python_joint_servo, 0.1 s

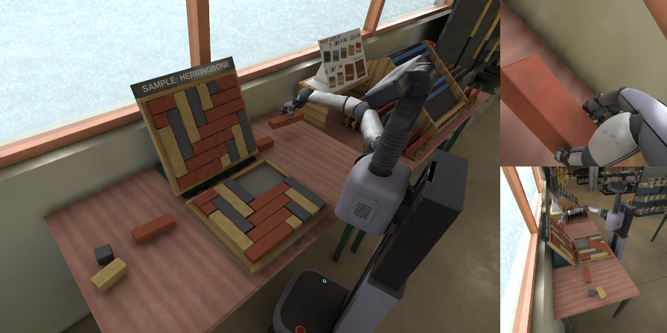R joints 98 70 73 66 -98 -48 25, 572 -498 882, 0 0 -100, 92 -40 0, 43, tips 14 12 105, 18 67 106, 3 67 105, -11 67 102. Torso joints 715. Base. Camera 49 762 1720, 37 -65 -66, -84 -54 6
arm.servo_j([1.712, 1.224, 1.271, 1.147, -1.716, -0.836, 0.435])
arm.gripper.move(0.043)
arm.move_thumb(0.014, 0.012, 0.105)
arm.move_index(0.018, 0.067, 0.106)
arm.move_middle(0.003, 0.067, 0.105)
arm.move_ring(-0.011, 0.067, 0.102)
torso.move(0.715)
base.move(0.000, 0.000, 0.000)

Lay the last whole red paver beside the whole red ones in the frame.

arm.servo_j([1.763, 1.231, 1.281, 1.156, -1.718, -0.893, 0.421])
arm.gripper.move(0.028)
arm.move_thumb(0.016, 0.042, 0.097)
arm.move_index(0.018, 0.049, 0.102)
arm.move_middle(0.004, 0.058, 0.103)
arm.move_ring(-0.011, 0.063, 0.102)
